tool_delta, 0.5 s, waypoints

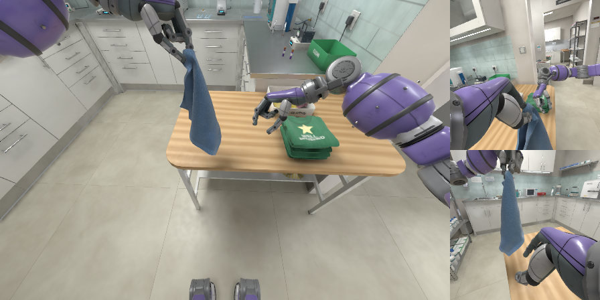R 118 319 350, -42 82 -39, -77 -9 63, 21, tips 15 22 125, 15 72 126, 7 43 74, -10 40 66. L -91 133 377, 43 86 -28, -82 25 -51, 0, tips 17 -39 123, 16 -56 124, 6 -45 63, -10 -43 56. Base. Head 0 52. Camera 1310, 0 78 62, 100 0 0

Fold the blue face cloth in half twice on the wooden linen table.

R500500501500500500499t500501500i500499500m500500500r500500500 L512506505483504531500t500485494i502513495m500500500r500500500 B500500500
